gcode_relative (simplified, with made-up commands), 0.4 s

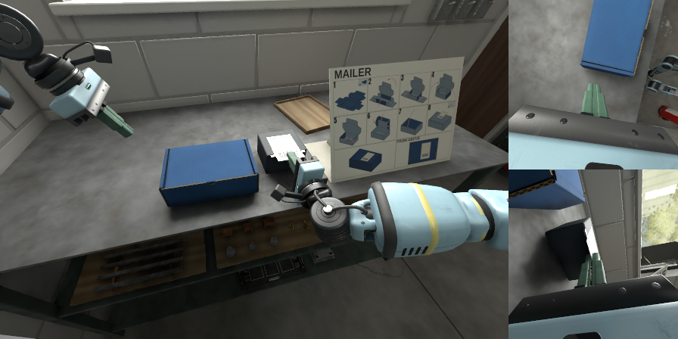R 617 -51 77, 95 32 -7, 6 1 100, 0. L 560 340 174, 21 -32 -92, -94 -31 -10, 0. Base. Head 6 44. Camera 205 8 428, 71 7 -70, 10 -100 0

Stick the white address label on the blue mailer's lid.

T1 G91 G1 X-4.5 Y-1.3 Z7.0 A0.0 B0.0 C0.0 S0.0
T2 G91 G1 X8.0 Y-17.8 Z-1.0
